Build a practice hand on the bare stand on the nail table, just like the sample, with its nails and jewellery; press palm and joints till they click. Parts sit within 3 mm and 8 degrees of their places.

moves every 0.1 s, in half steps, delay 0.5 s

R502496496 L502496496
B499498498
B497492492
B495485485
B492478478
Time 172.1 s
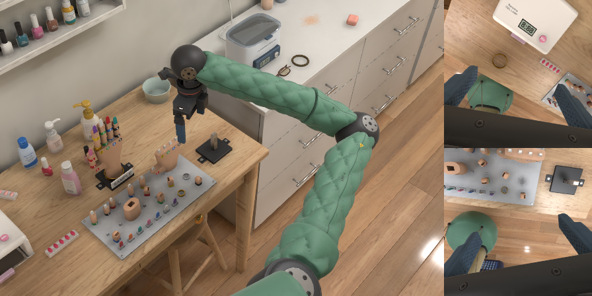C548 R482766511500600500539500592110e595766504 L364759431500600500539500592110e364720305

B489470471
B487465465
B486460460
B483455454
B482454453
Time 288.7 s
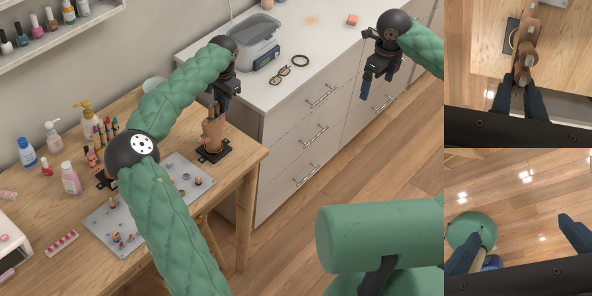C548 R615766550500600500573500568110e715767499 L503791555500600500428500569017e455718438

L501468498e521496511
L498442495e520484504
L495414491502502501500e517476501
L477416479503512503507e499474487
L449442458504528506500e468478469
L427482442506538507500e441490455
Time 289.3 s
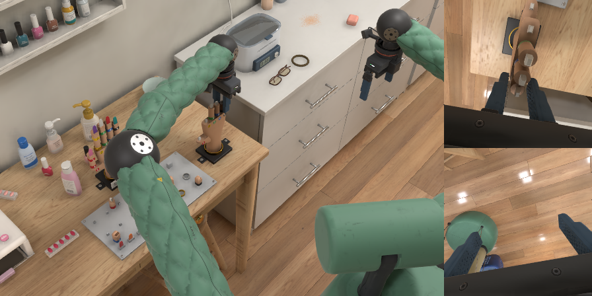C548 R615766550500600500573500568110e715767499 L503789556500600500428500569027e456717438

L419512436505542509500
L420532434504544511500
L423538436502542510500e434520451
L421538435502542510500e436518448
L421536435503542512500e440518448
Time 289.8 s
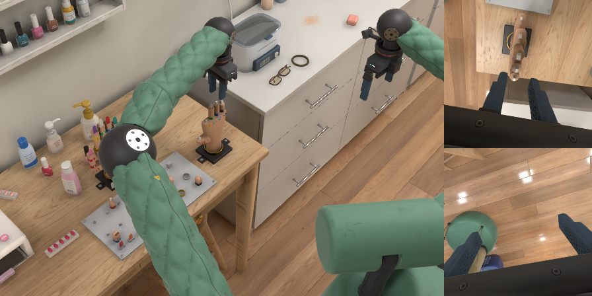C548 R615766550500600500573500568110e715767499 L496773550497600503438496578034e448708428

L420538434503542512500e439520445
L420538434501542513500e443522445
L420536434501542513500e446522444
L420538434501542513500e449522441
L421536435498542514500
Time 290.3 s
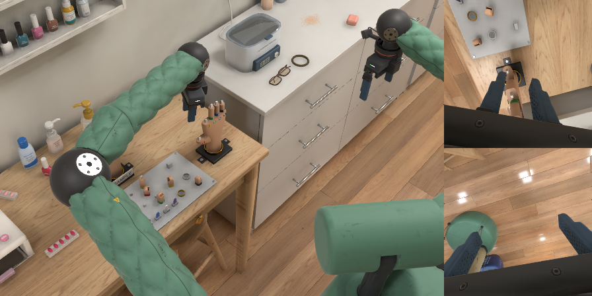C548 R615766550500600500573500568110e715767498 L475782534490599509473489596034e428709411

L421538435498542514500
L421536437497540516500e457526440
L420536434497540516500e462520437
L420538434497540516500e464520436
L423538436497540516500e466524437
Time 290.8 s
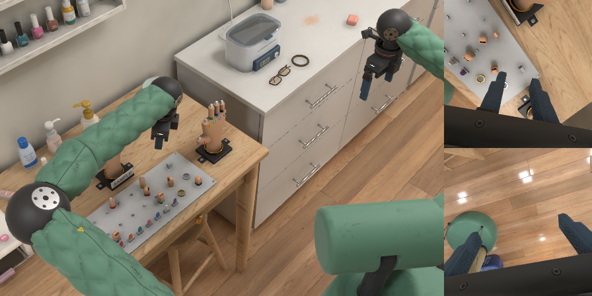C548 R615766550500600500573500568110e716767498 L453793517483597516513486598034e413713392

L431542444497536516500e471524446
L446550454496528514500
L462550468498518510500
L483540484498508504500
L496522494
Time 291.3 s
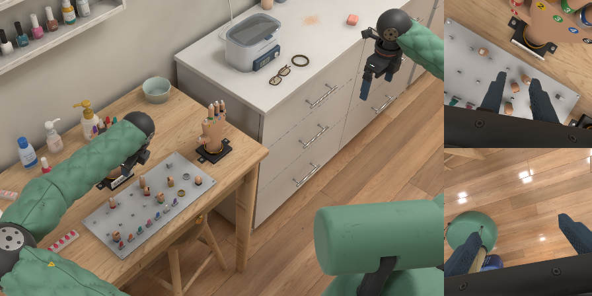C548 R615766550500600500573500568110e716767498 L434803502476595521547492588034e404717376

L499508497
hold
hold
hold
L501510498500500500491
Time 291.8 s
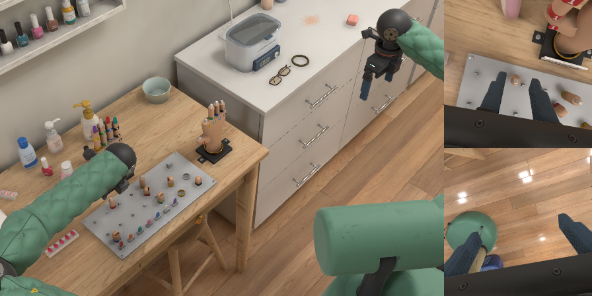C548 R615766550500600500573500568110e716767498 L422816492472593524566500575034e398724365

L501526498500502500500
L501538498e499524522
L498542499502504501500e500520520
L501534498
L501522498
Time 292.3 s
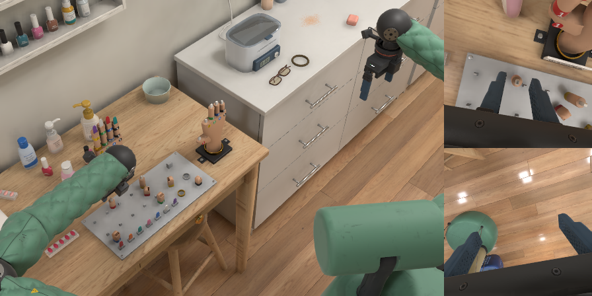C548 R615766550500600500573500568110e716767498 L422816492472593524566500575034e398724365

L501510498
hold
hold
L501498498500500500475
hold
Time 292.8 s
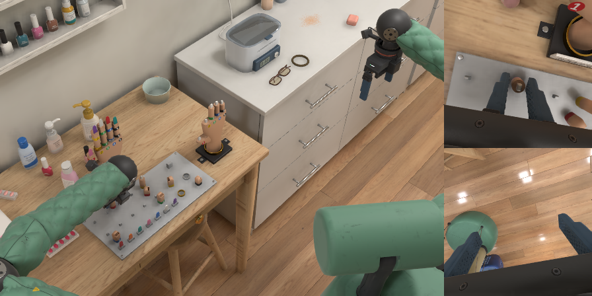C548 R615766550500600500573500568110e716767498 L422827492472593525567500574025e397728367

hold
L500496496
hold
hold
hold
L500478500500502500500
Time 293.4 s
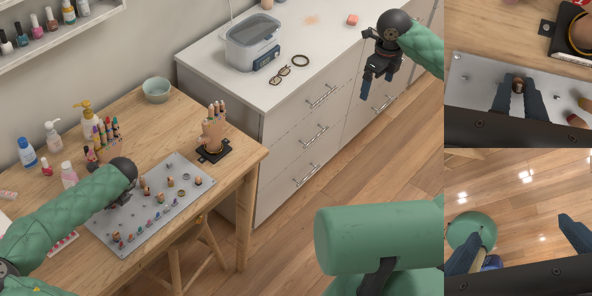C548 R615766550500600500573500568110e716767498 L422828492472593525567500574017e397729368

L505456502500506500500
L529438519500520500500e510480513
L555436539500538500500e516478529
L576444555500552500500e518486543
L586458562501560498500e517502551
L589466565501564498500e518510558
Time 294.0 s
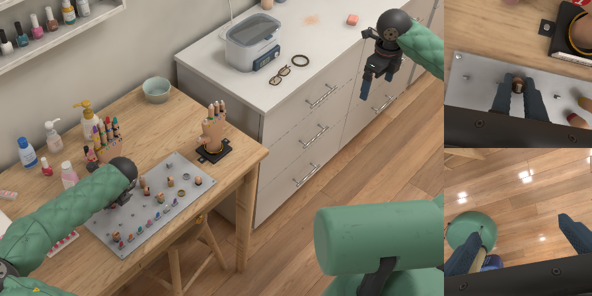C548 R615766550500600500573500568110e716767498 L422825492472593525568500573017e397727367

L590468563503564499500e519514561
L592464564503566499500e521520566
L593464562502564501500e523520567
L591466562500564500500e525528572
L592466560500564500500e528534576
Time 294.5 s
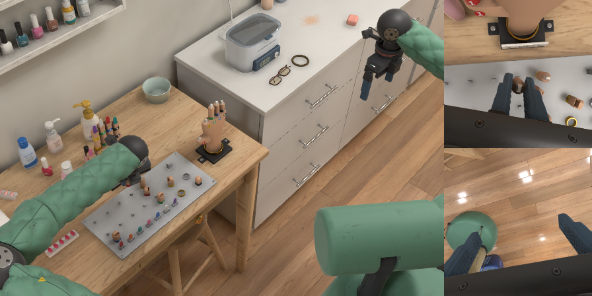C548 R615766550500600500573500568110e716767498 L439812505485593534592500540017e401723376

L590466559501564498500e532538577
L590466559503564499500e538538582
L582470553503558499500e540536579
L574478545502552501500
L548496530500534500500
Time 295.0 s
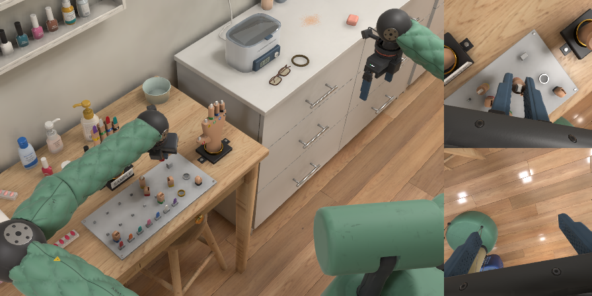C548 R615766550500600500573500568110e716767498 L463803523507593536598500482017e407728392

L525510513501518498500
L507510503
L501502498502502501500
hold
hold
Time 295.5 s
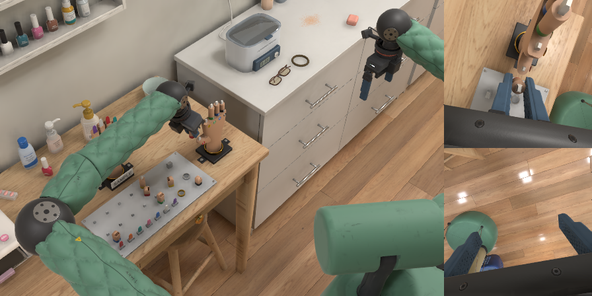C548 R615766550500600500573500568110e715767498 L485797537524593528576500435017e416735409

L500502496
L500510496
L500516496
L499518497
L499520497e507514514
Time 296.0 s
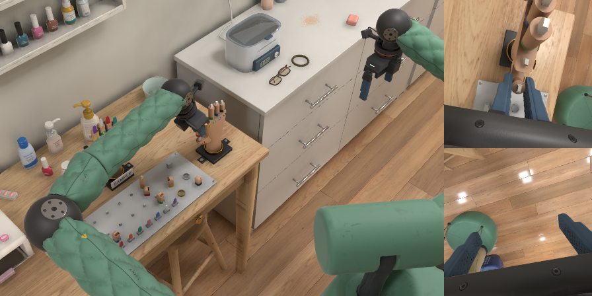C548 R615766550500600500573500568110e716767498 L487799538526593527572500431017e416737410

L498524495
L498518495
hold
L498502495
L498496495
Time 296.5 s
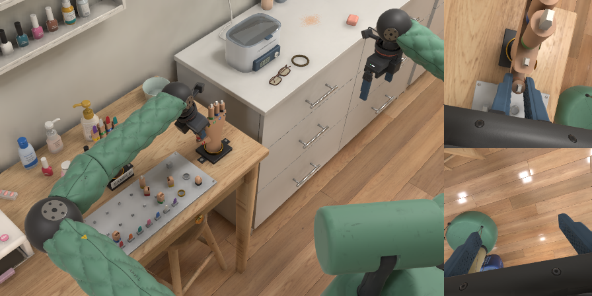C548 R615766550500600500573500568110e715767498 L487802538526592528572500431017e416739410

L498494495
hold
hold
R500498496 L500496496500500500500
hold
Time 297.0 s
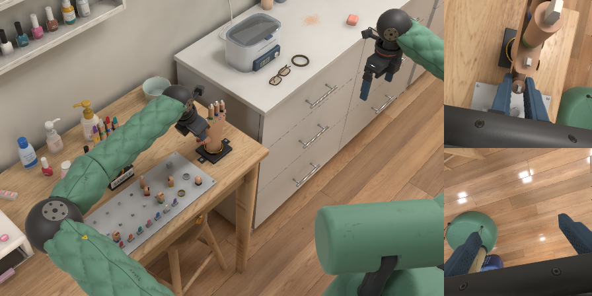C548 R615767550500600500573500568110e715767498 L487804539526592528572500431017e416739410

hold
hold
L500496496500500500510
hold
hold
hold
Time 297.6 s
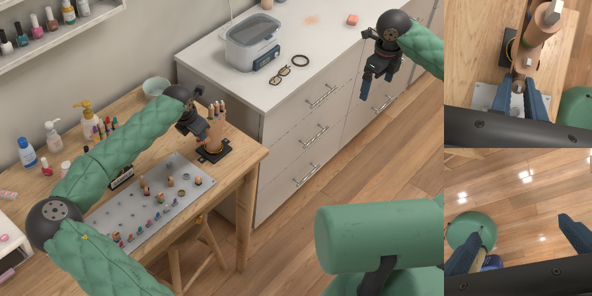C548 R615767550500600500573500568110e716767498 L487804539526592528572500431017e416739410

L499490497
L499474497
L494452493498494499507
L482430486496486498500e506464496
L467432477492474499500
L445470465486456496500
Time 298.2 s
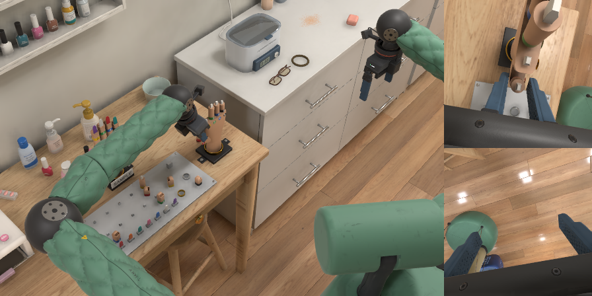C548 R615767550500600500573500568110e716767498 L487804538526592528572500431027e416739410

L430514454483442495500
L421540450480438496500e484488471
L425544452478440499500e490488478
L426546450478440501500e494490484
L427548448477440503500e495492487
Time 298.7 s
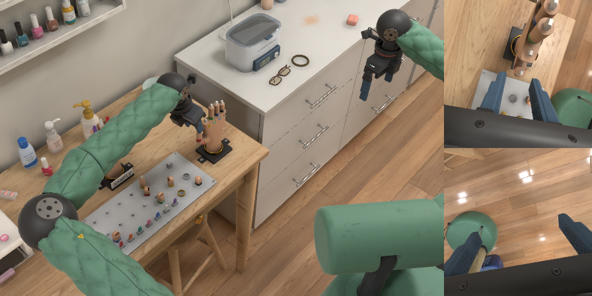C548 R615767550500600500573500568110e716767498 L482791535523593527581497442034e415731406

L423546447476440505500e499492493
L428544449475444507500e502494501
L434540456477450507500e504498506
L444532463482458507500e505500509
L464522471487472505500e506504511
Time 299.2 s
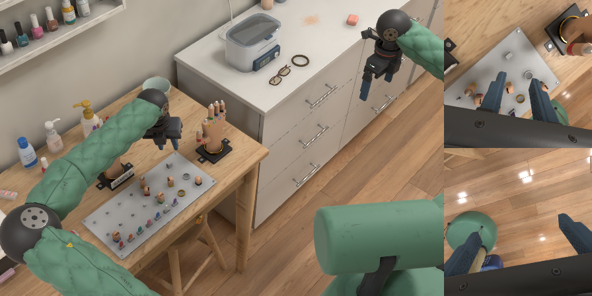C548 R615767550500600500573500568110e716767498 L460804521510598518599489502034e410726395

L479510482492484503500
L491502492
hold
L499498497
hold
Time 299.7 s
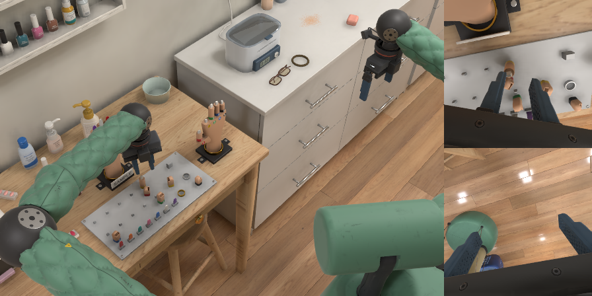C548 R615767550500600500573500568110e716767498 L445814512501600503591498541034e409723393

hold
hold
L501498498
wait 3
L501496498500514500494
L501496498500532500500
L499498497500552500500e499522513
L499498497500568500500
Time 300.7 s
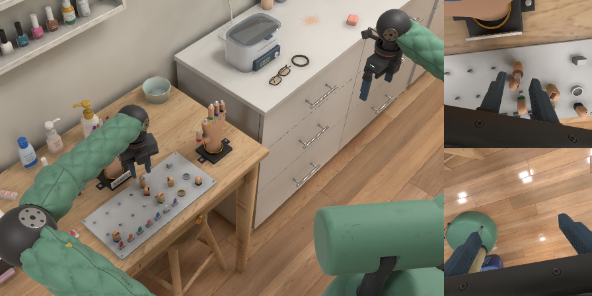C548 R615767550500600500573500568110e716767498 L443815510500600500589500545034e409723393

L500496496500574500500e498524510
L500502496500568500500
L501524498500546500500
L501550498500522500500e500536520
L501550498
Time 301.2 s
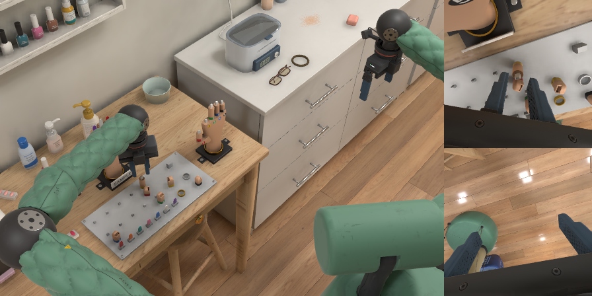C548 R615767550500600500573500568110e716767498 L443815511500600500598500519028e409725393

L501536498
L499516497
L500504496502500501472
hold
L501498498
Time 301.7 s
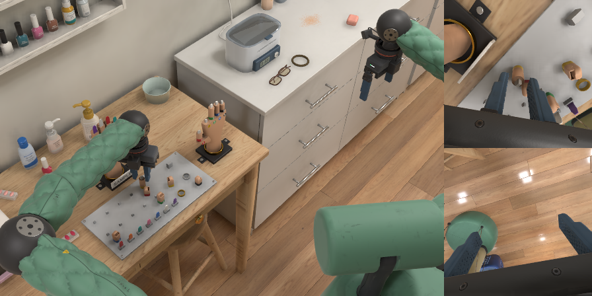C548 R615767550500600500573500568110e716767498 L443822510500600500597500477028e407731393

hold
hold
hold
L501478498
L504454500
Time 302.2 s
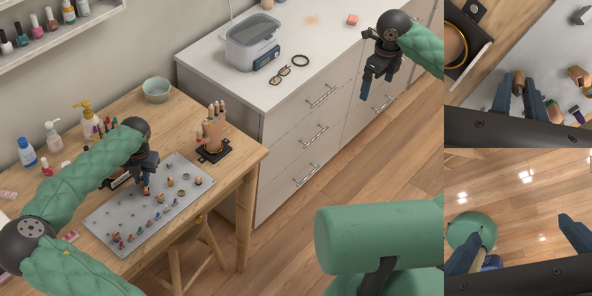C548 R615767550500600500573500568110e716767498 L443826510500600500597500477017e407734394

L524430515e521472522
L544418528e533466539
L567420542e543472556
L575432548e550478566
L578440552e554480567
L578436552e557482569
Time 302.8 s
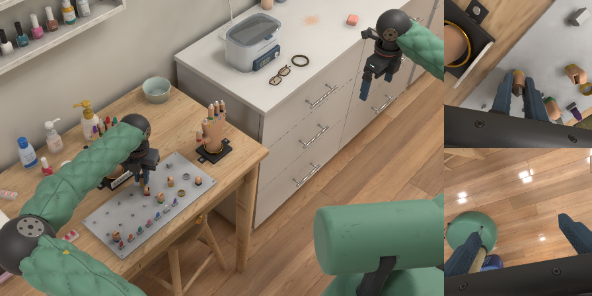C548 R615767550500600500573500568110e716767498 L444820511500600500597500477017e408730394

L579436550e560484568
L579438548e563486567
L579438550e567486566
L578438552e570486565
L571444546e567492562
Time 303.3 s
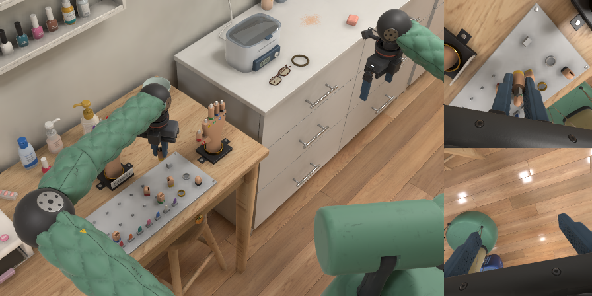C548 R615767550500600500573500568110e716767498 L462802524500600500597500477017e420721408

L564456539e561498555
L543480526500502500500e546508544
L525500513
L509506504
hold
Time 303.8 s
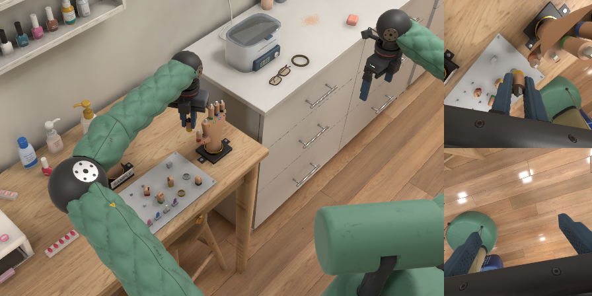C548 R615767550500600500573500568110e715767498 L483786538500600500597500477017e436715422

L499498497
hold
hold
L500502496
L500510496
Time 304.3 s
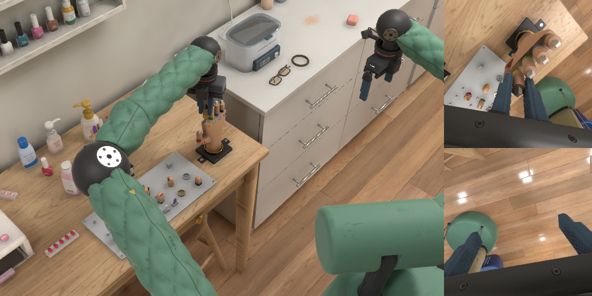C548 R615767550500600500573500568110e715767499 L491784543500600500597500476017e441715427

L500516496
L500518496
L499518497
L499522497
hold
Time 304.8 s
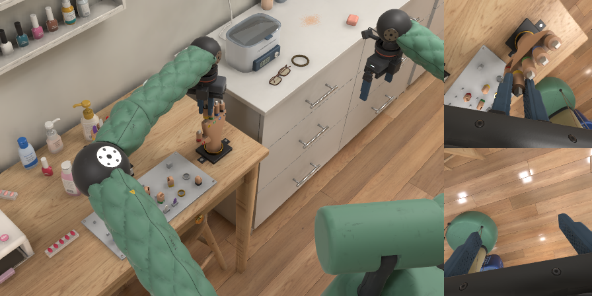C548 R615767550500600500573500568110e715767498 L491784543500600500597500476017e441716427

hold
L499502497
L499498497
L499496497
hold
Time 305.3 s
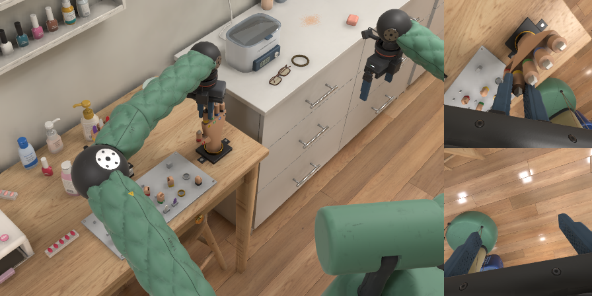C548 R615767550500600500573500568110e715767498 L491789543500600500597500476017e440718427

hold
L499496497502500501510
hold
hold
hold
L502486496e513498510
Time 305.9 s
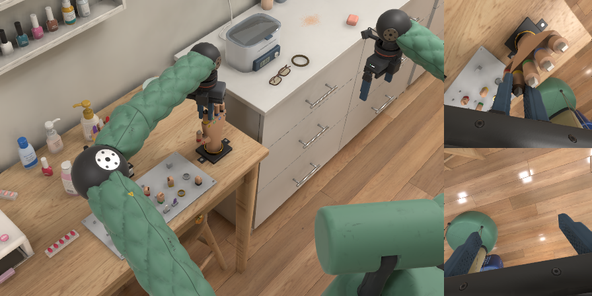C548 R615767550500600500573500568110e715767499 L491789543500600500597500476017e440718427

L502466496e516490509
L496450485500502500513e505488498
L484444462500506500500e487484479
L472472440500510500500e466490463
L467518426501514498500e450508459
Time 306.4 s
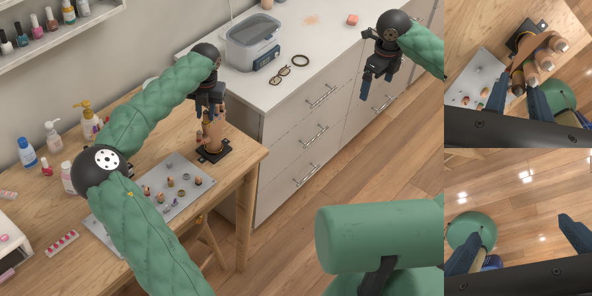C548 R615767550500600500573500568110e715767498 L491789543500600500597500476027e440718427

L465558421500514500500
L464572423500514500500
L466574424498514499500e448538460
L466574422498514499500e451538461
L469576425500514500500e455538463
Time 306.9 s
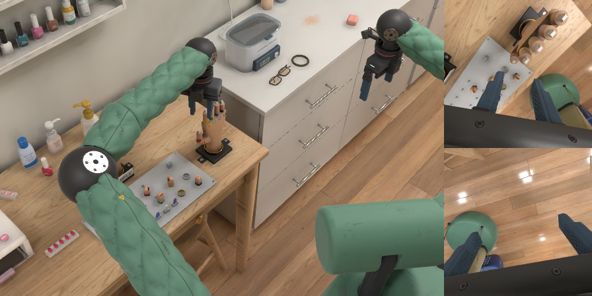C548 R615766550500600500573500568110e715767498 L486782532500600501595500470040e432712417

L470582430500512500500e459544469
L473584442500510500500e468548479
L481582459498508499500e477548492
L489570475e488542503
L497550488500502500500e497532512
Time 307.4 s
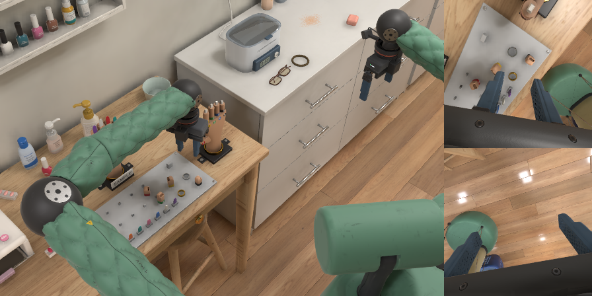C548 R615767550500600500573500568110e716767498 L478800515500600500591500459040e420718406

L500526496
hold
hold
hold
L499514497500500500493
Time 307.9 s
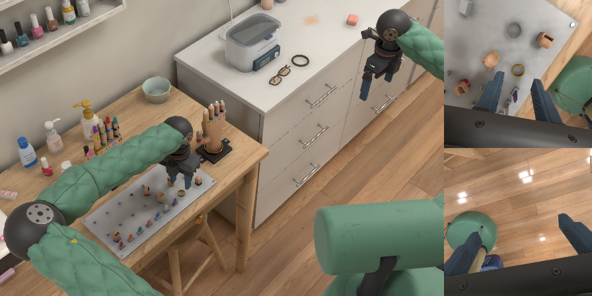C548 R615767550500600500573500568110e716767498 L473822504500600500588500452040e411729399

L501530498
L502534496
L499524497
L499514497
hold
hold
